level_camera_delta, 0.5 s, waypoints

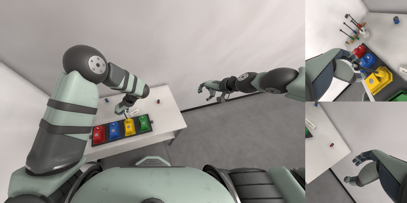R 269 424 325, -1 100 0, -42 0 91, 43, tips 13 11 104, 20 67 106, 6 67 105, -8 34 55. L -182 565 299, 0 100 0, 97 0 26, 29, tips 12 -18 105, 20 -60 105, 5 -60 105, -8 -34 55. Base. Head 0 56. Camera 1555, 0 83 56, 100 0 0

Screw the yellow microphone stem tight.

R500500500500500500501t500500500i500500500m500500500r500500500 L499503500500367500501t500500500i500500500m500500500r500500500 B500500500
